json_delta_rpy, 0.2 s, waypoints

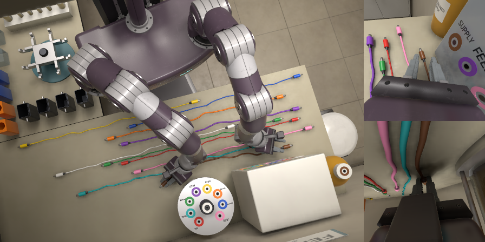R 453 -148 18, 21 -64 -74, 95 32 -1, 14. L 512 319 50, 44 63 -64, 82 -57 1, 30. Base. Camera 438 -78 1343, -13 6 -99, 41 91 0

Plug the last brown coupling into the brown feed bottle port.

{"right": {"position": {"x": -0.5, "y": -0.8, "z": -1.6}, "rotation": {"roll": 0.0, "pitch": 0.3, "yaw": -0.1}, "grip": 0.00}, "left": {"position": {"x": 9.8, "y": 16.4, "z": -15.9}, "rotation": {"roll": -0.1, "pitch": 0.0, "yaw": 0.4}}, "base": {"forward": -0.1, "left": 0.0, "turn_left": 0.0}}
